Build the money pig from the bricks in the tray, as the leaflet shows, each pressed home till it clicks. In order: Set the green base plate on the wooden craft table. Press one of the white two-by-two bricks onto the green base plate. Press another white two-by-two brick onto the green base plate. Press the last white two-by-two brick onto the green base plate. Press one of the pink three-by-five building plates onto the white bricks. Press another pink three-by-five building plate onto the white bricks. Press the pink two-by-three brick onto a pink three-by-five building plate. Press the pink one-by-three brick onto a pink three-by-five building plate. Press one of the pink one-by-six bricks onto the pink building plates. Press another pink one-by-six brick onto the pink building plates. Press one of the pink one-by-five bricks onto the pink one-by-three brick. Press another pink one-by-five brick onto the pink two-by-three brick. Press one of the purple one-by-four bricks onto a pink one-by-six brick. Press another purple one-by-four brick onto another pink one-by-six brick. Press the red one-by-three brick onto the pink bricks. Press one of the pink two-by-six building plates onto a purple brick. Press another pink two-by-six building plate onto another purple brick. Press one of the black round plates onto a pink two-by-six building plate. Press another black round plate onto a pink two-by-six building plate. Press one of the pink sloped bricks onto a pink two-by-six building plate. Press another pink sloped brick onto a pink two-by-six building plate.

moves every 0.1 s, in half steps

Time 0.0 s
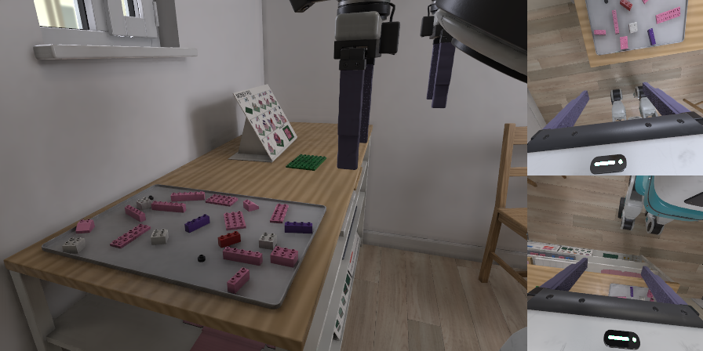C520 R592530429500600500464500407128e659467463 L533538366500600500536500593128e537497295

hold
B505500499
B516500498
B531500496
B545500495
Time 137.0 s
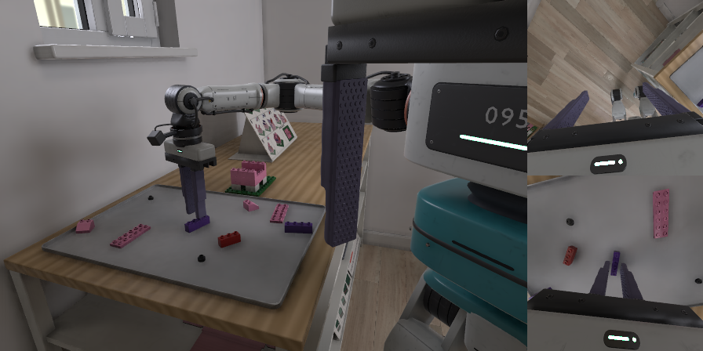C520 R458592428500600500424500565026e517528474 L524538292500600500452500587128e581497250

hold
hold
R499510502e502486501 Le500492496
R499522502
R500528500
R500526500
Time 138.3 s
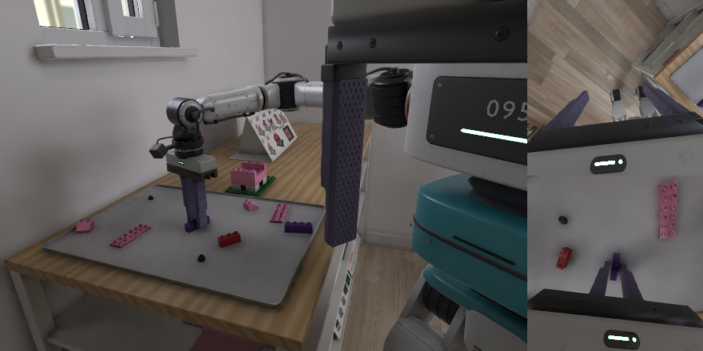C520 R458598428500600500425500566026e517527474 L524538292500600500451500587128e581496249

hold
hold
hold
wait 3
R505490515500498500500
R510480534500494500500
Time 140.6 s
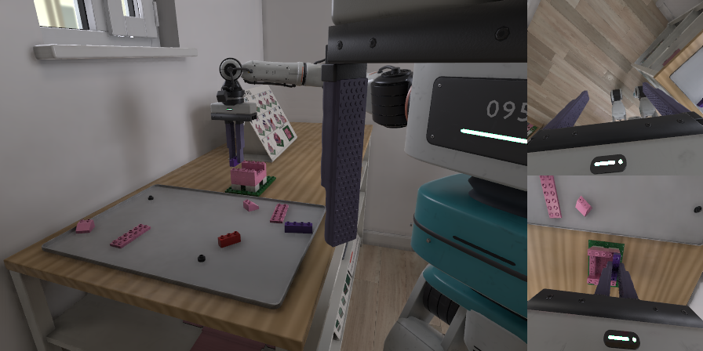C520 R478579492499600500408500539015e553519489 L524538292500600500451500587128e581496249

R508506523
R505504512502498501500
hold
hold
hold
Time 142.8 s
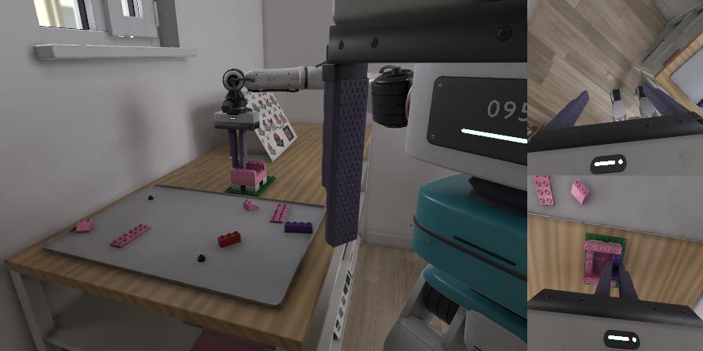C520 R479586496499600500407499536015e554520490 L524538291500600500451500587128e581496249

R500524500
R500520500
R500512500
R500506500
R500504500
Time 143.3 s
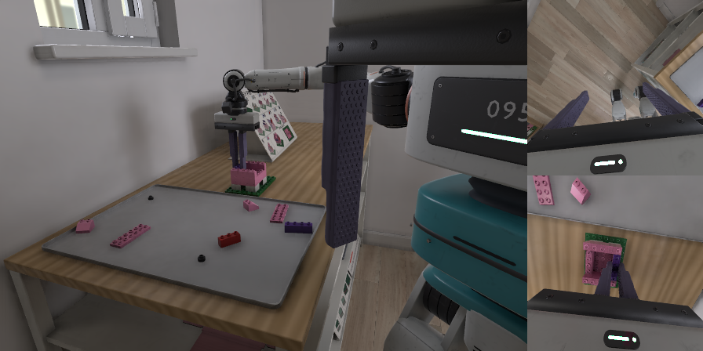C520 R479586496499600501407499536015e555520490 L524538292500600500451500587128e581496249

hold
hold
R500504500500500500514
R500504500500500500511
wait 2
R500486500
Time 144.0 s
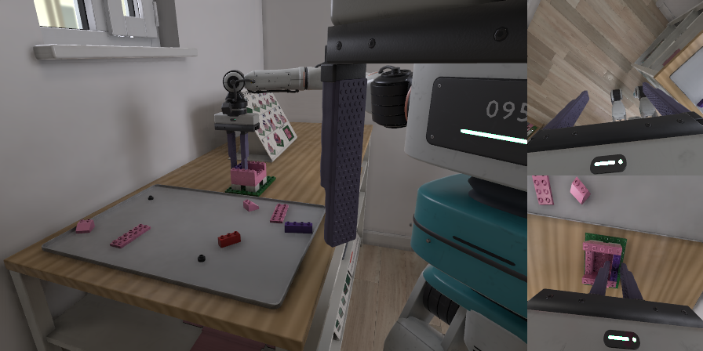C520 R479587496499600500407499536026e555520490 L524538292500600500451500587128e581496249

R500460500
R502454492501506498500
R505470475501516498500e500500500
R509484452504524498500e502506501
R517490436505532496500
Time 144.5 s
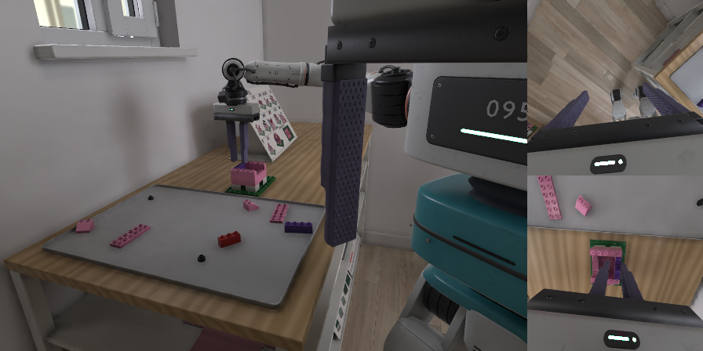C520 R480579490500600502411499546026e555519490 L524538292500600500452500587128e581496249

R523494421505538496500
R529498410505540496500
R535502404504540498500
R539510405502540497500e494502499
R543516407501540494500e483506497
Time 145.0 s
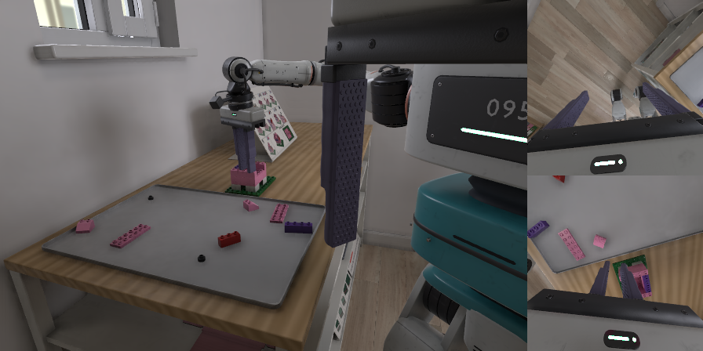C520 R488579466505600506434499575026e555518490 L524538292500600500451500587128e581496249

R544518408501540494500e480506498
R549518408501540494500
R554518411501540494500
R556518412501540494500
R559516414500540493500
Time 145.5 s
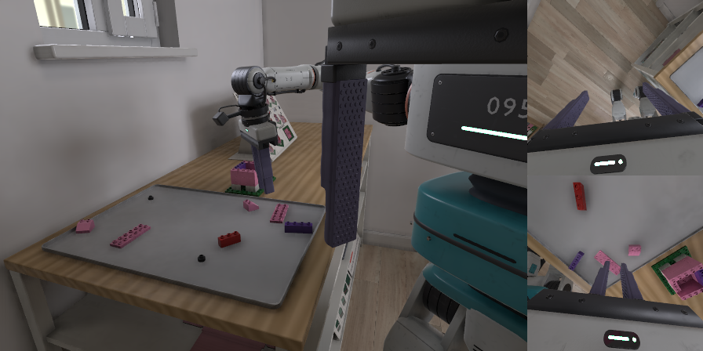C520 R502584441512599506466499594026e548519489 L524538292500600500451500587128e581496249

R560518421500540493500
R555520430499540495500e478512494
R549520440499538495500e479510492
R540518451499536495500
R530518464499530495500
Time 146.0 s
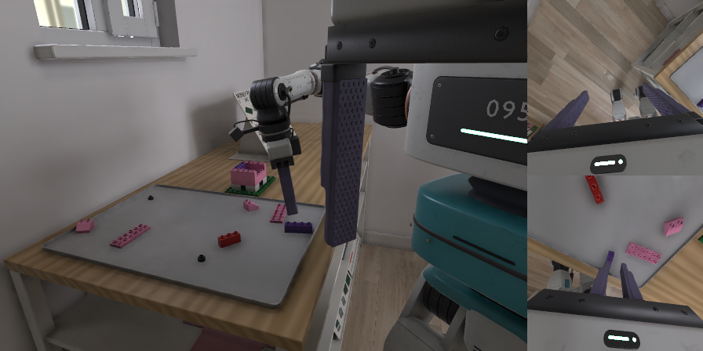C520 R516589422518598500502499600026e542520487 L524538292500600500451500587128e581496249

R519516479499522495500
R510510490499514497500
R503504495
hold
hold
R500500500
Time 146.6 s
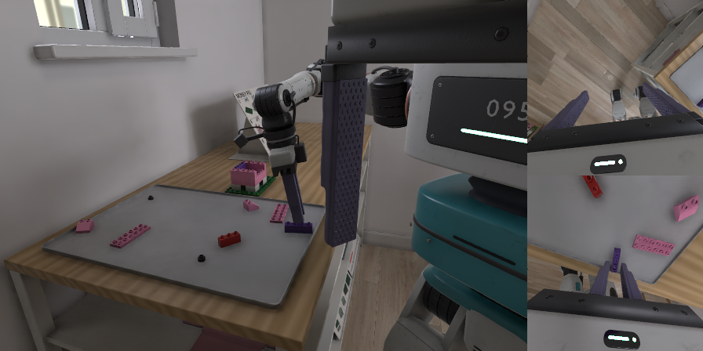C520 R519591419520598498513500599026e541520487 L524538292500600500452500587128e581496249

R500502500499500497500
R500504500498500492500
R500508500497500489500
R500514500501500491500
R502520501500498496500
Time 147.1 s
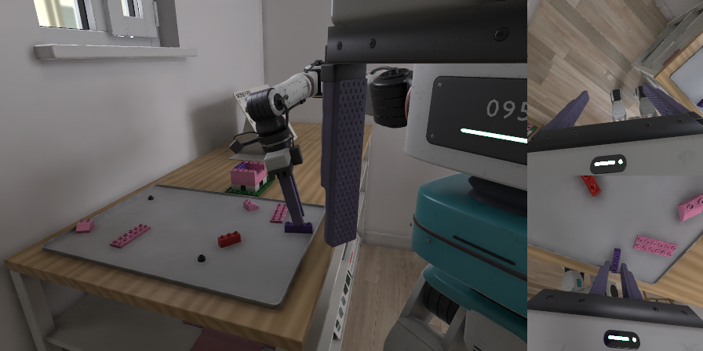C520 R519593419527596497513500599026e539520486 L524538292500600500451500587128e581496249

R500522500
R500518500
R500512500
R500508500
hold
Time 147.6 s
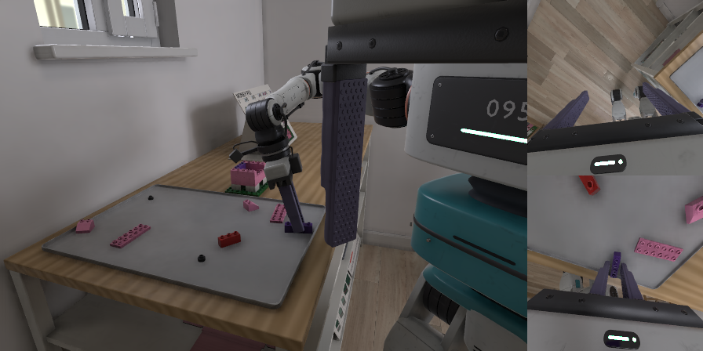C520 R519597419527596496513500599026e538520486 L524538292500600500451500587128e581496249

R500500500
hold
hold
R500500500500500500475
hold
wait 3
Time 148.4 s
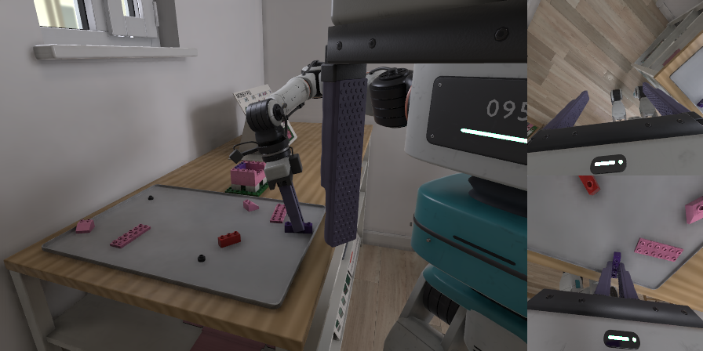C520 R519598419527596496513500599015e538520486 L524538292500600500451500587128e581496249

hold
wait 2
R500484500
R499468502
R491468516500490500500
R484474532501476498500
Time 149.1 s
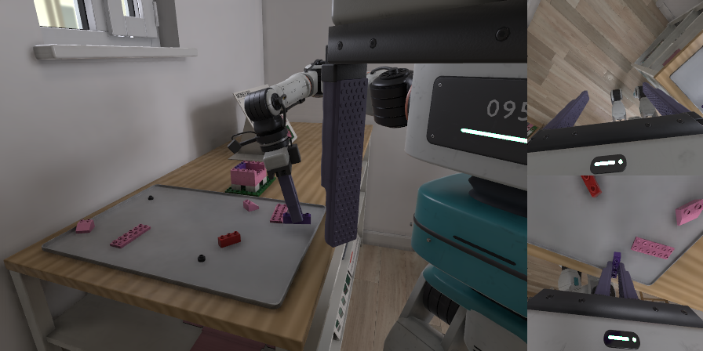C520 R518592422527596498507500600015e539520486 L524538292500600500451500587128e581496249

R475476550501466498500
R468474567500460500500
R463472580500456500500e524498507
R459472590502454501500e526502508
R462472594502456501500
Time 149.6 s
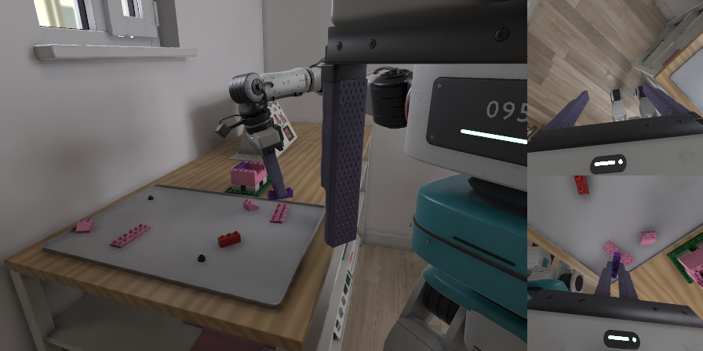C520 R508584442526596508468501595015e545519488 L524538292500600500451500587128e581496249

R464474595502456501500e528478504
R465474596503454499500e527460502
R465474596503454499500e528452500
R467476597502454501500e528450495
R471480599500454500500e532460497
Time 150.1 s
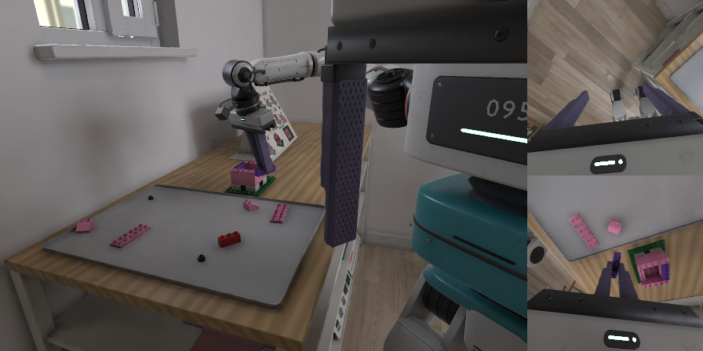C520 R500577469520596519431500573015e553509488 L524538292500600500451500587128e581496249

R475492592500456500500
R478504582501456503500
R481510568502456501500
R488508553502462501500
R492508537502472501500
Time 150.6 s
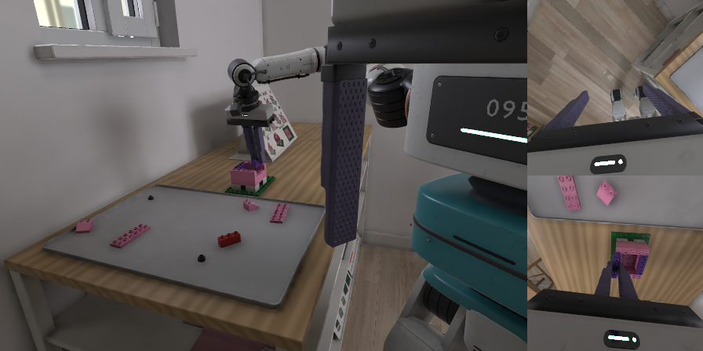C520 R495578488511596525409500542015e560505488 L524538292500600500451500587128e581496249

R496508523500480500500
R496506511500490500500
R498502503
hold
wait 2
R500504500
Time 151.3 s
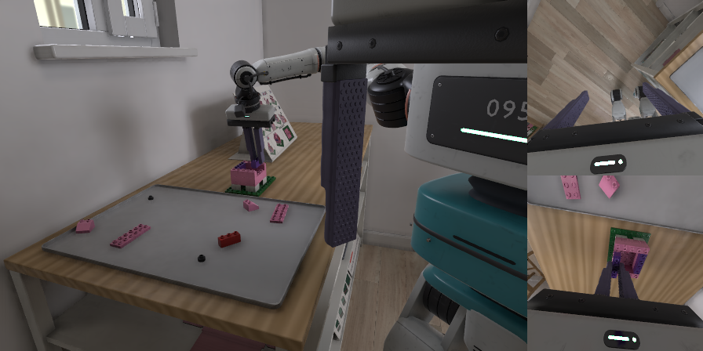C520 R494579491510596526406500535015e561505488 L524538292500600500451500587128e581496249

R500508500
R500508500
R501506498
R501508498
R500508500
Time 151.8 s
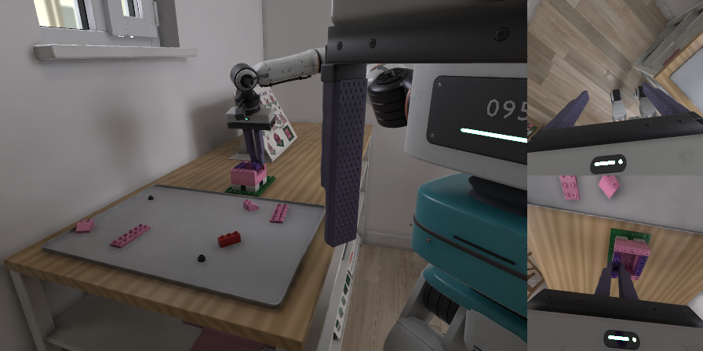C520 R494581491510596526407500536015e561505488 L524538292500600500451500587128e581496249

hold
R500502500
hold
hold
R500508500
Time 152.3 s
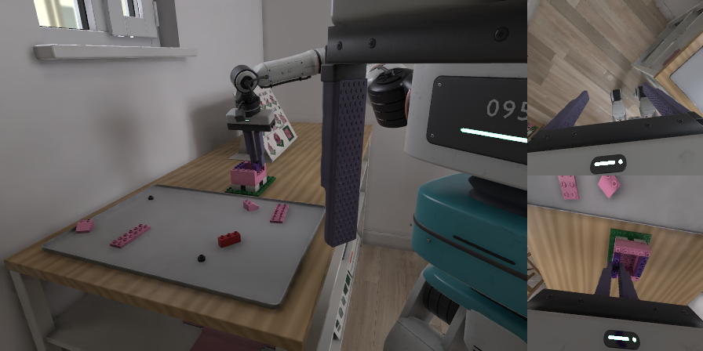C520 R494582491510596526407500536015e561505488 L524538292500600500451500587128e581496249

R500514500
R500514500e499508502
R500514500
R500520500
R498524499
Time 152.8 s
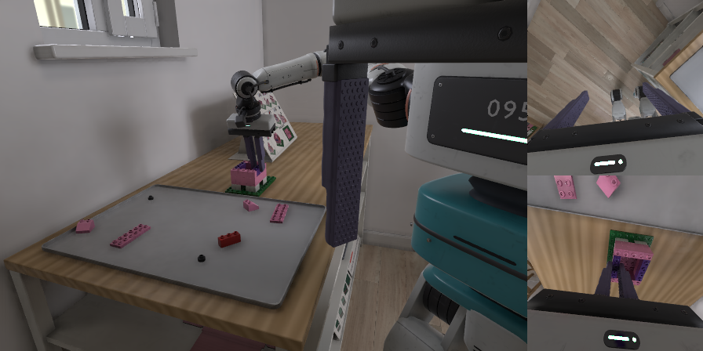C520 R494585491510596526407500536015e560506488 L524538291500600500451500587128e581496249

R498524499
hold
R500512500
R500506500
R500504500
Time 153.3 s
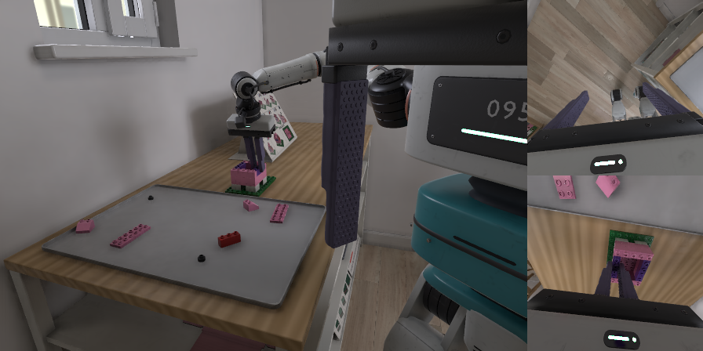C520 R494586491510596526407499536015e560506488 L524538291500600500451500587128e581496249

hold
hold
R500500500500500500500
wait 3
R500500500500500500540
R500500500500500500540
R500500500500500500540
R500500500500500500538
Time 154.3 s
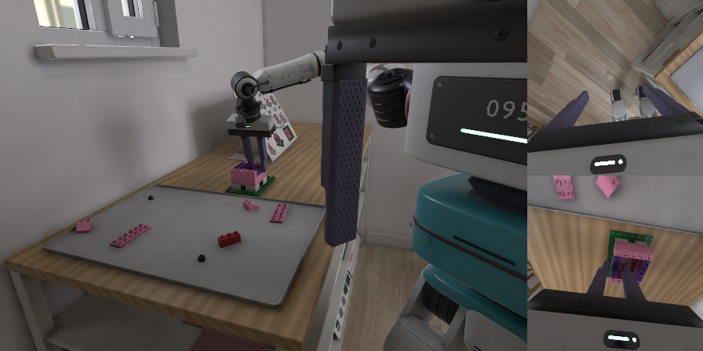C520 R494586491510596526407499536042e560506488 L524538292500600500451500587128e581496249

hold
hold
hold
R500482500498500499500
R499462497
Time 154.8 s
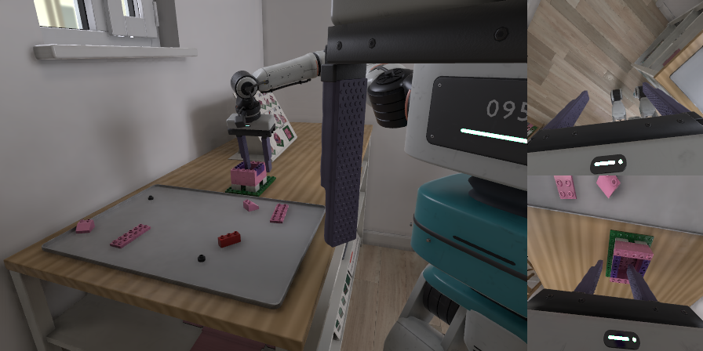C520 R494584491510596526407500536058e560506488 L524538292500600500451500587128e581496249

R496462484497494501500
R492476465496486502500
R487486442495478501500
R485492422492474502500
R482498404490472501500e473520503
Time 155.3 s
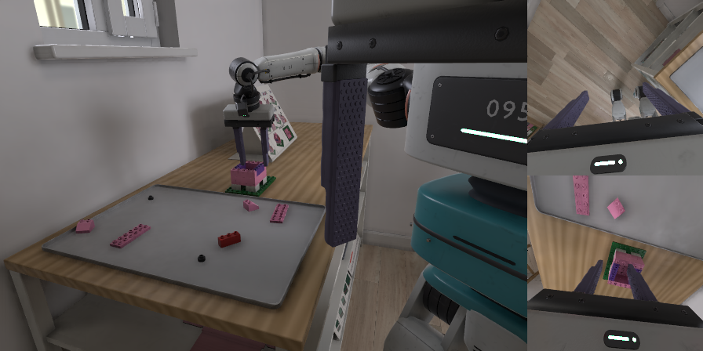C520 R492578478504597523402500521058e559506488 L524538292500600500451500587128e581496249

R479504393490470501500
R477512392490470501500
R480520391491470499500
R480522391489470498500
R480520391489470498500
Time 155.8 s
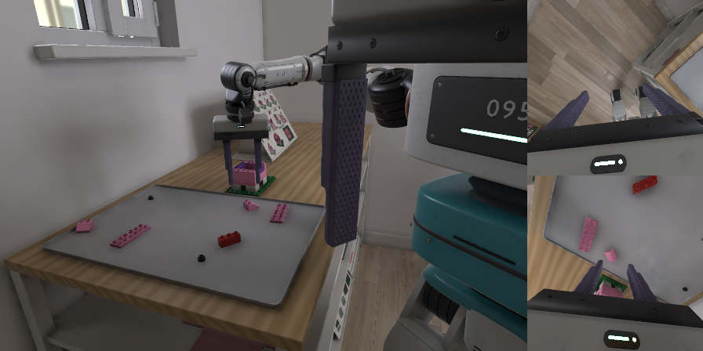C520 R486581448499599515400500492058e544513487 L524538292500600500451500587128e581496249

R481518389489470498500
R483520390489470498500
R482522399490472497500
R483522409490472497500
R488522426490472497500
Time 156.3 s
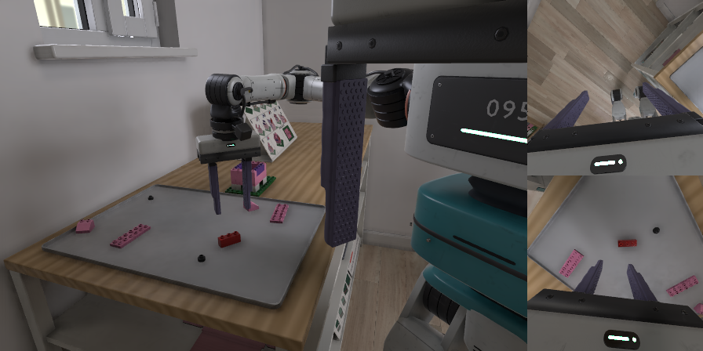C520 R480587420499600505406501465058e523525478 L524538292500600500451500587128e581496249

R491520439492474498500
R495518458494480499500
R496516475494486499500
R498510487
hold
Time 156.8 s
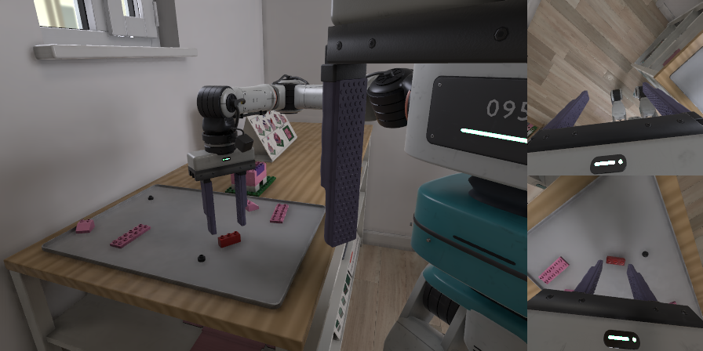C520 R479591409500600500414500450058e517529474 L524538292500600500452500587128e581496249

hold
hold
R500512500
R500524500
R502528501
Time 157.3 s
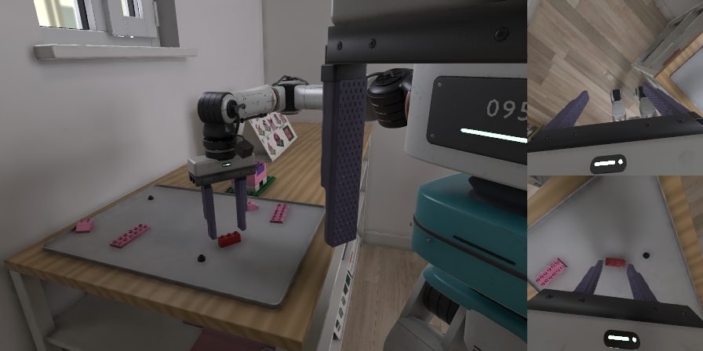C520 R479594409500600500414500450058e517530474 L524538292500600500451500587128e581496249

R500526500
R499518502
R500510500
hold
hold
hold
